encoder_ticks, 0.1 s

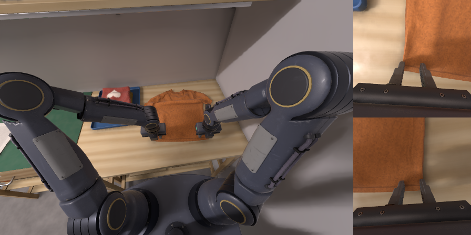R joints -36 24 -35 131 -19 22 21, 358 -191 824, 14 0 -99, -2 -100 0, 32. L joints -1 39 32 121 -62 48 78, 377 59 825, 14 0 -99, -2 -100 0, 32. Torso joints 447. Base. Head -7 54. Camera 45 -9 1451, 58 -7 -81, -12 -99 0
1643,2324,1654,3543,1837,2301,2285,32,2031,2489,2413,3425,1340,2590,2938,32,447,0,0,2048,1971,2666

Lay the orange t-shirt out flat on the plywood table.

1658,2342,1660,3547,1840,2276,2280,32,2026,2500,2400,3430,1321,2577,2954,32,447,0,0,2048,1971,2666
